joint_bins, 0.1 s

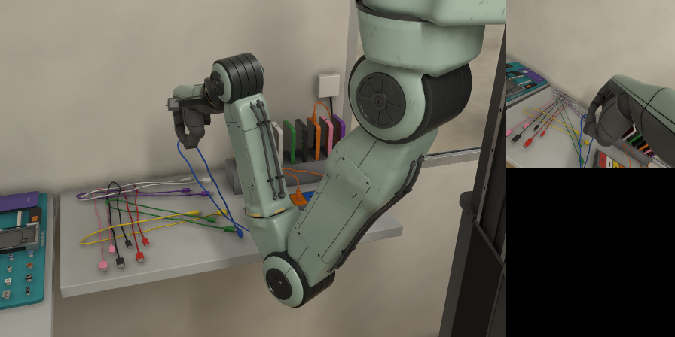R joints 47 19 143 -12 -108 14, 401 -382 1116, 22 -21 -95, 33 -90 28, 0, tips 22 47 129, 25 62 131, 8 54 76, -14 51 67. Torso joints 645. Camera 285 672 1612, -2 -88 -47, -100 2 -1

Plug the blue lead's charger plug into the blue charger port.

115 132 126 102 128 138 0 128 128 128 128 128 128 128 128 128 128 128 128 128
